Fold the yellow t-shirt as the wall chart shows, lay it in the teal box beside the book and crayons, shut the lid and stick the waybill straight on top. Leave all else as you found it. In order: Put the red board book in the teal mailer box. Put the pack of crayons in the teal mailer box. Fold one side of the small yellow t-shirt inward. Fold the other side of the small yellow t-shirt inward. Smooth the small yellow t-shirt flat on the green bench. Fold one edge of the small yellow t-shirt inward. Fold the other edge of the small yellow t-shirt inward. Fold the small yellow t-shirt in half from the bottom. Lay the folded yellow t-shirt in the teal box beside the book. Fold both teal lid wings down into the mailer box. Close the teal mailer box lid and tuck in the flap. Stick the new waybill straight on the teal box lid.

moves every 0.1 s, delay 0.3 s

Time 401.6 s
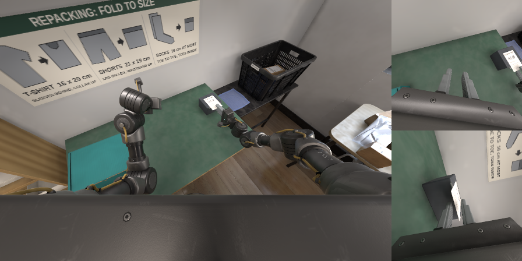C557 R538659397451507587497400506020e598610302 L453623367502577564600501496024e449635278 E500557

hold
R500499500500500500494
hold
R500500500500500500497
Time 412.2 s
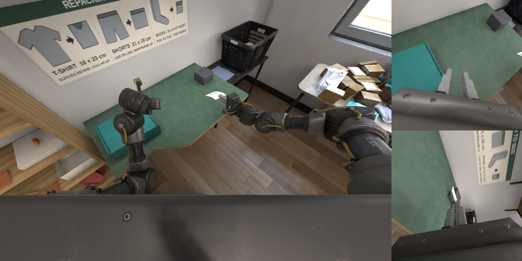C557 R539632391453524585488403521000e621584305 L452623366502577564600501496024e449635278 E500557

B499500571
B500500564
B500500556
R501500500 L501500500 B500500548
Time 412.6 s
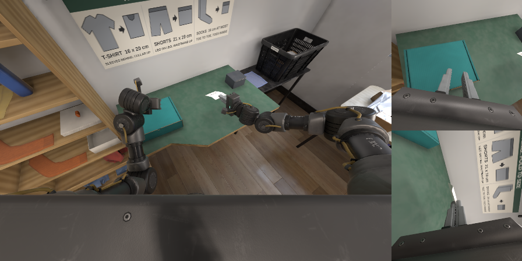C557 R539632391453524585488403521000e621584305 L452623366502577564600501496024e449635277 E500557

R502500500 B500500540
B500500530
L501499500 B500500520
B500500510
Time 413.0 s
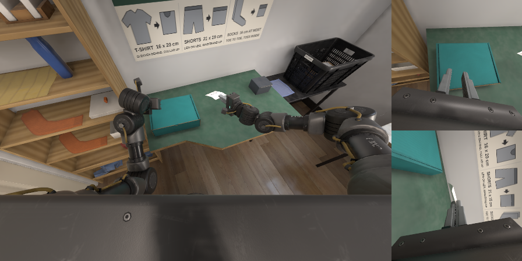C557 R539632391453525585488403521000e621584305 L452623366502577564600501496024e449635277 E500557

R502500499 L502500501
hold
L501500500
hold
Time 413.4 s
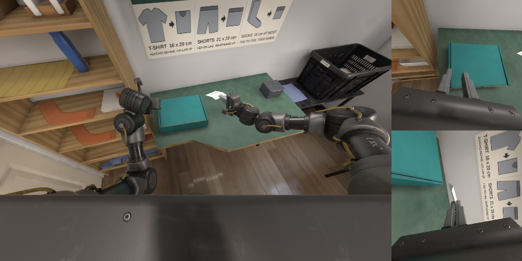C557 R539632391453524585488403521000e621584305 L452623367502577564600501496024e449635278 E500557

hold
hold
Le485502499
Le471503500
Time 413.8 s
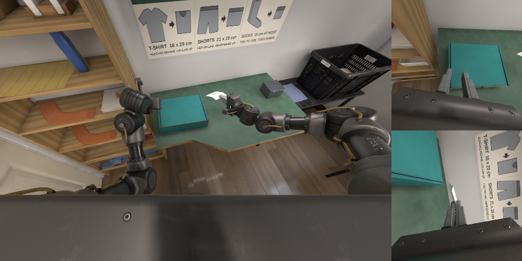C557 R539632390453524585488403521000e621584305 L452623367502577564600501496024e448635278 E500557

Le463502501
L499500500e464500502
Le465497504
Le465495506
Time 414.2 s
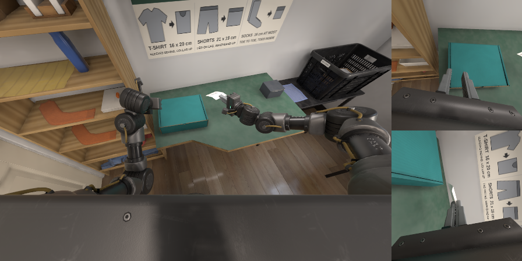C557 R539632390453524585488403521000e621584305 L452623367502577564600501497024e443635278 E500557

Le467493508
Le467490510
Le469488512
Le470486514
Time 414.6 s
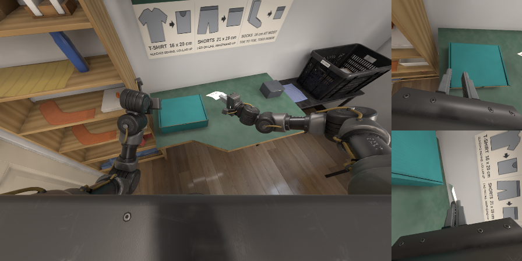C557 R539632390453524585488403521000e621584305 L453623367502577564600501497024e430635280 E500557

Le472485515
Le473482517
Le475480518
Le482484514
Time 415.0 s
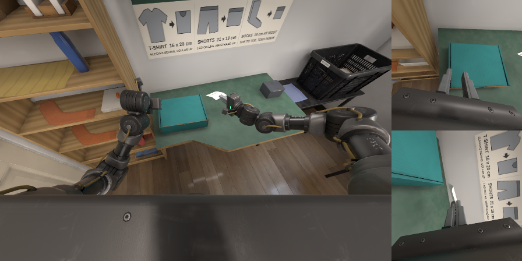C557 R539632390453524585488403521000e621584305 L453623367502577564600501496024e418630284 E500557

hold
hold
hold
R482500497500503500500
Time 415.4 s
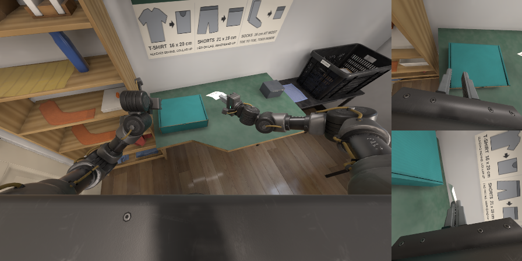C557 R539632390453524585488403521000e621584305 L453623367502577564600501496024e408623291 E500557

R464501495500506500500
R451502493500508500500
R453503493500509500500e458520514
R456502493500508500500
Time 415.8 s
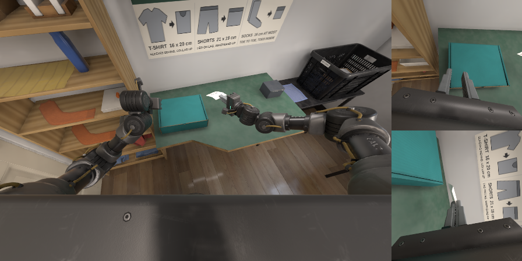C557 R538632390454524585488403521000e620584306 L452623367502577564600501496024e408623291 E500557

R459503493500508500500
R461504495500507500500
R463505495500507500500
R466505496500506500500e459512505
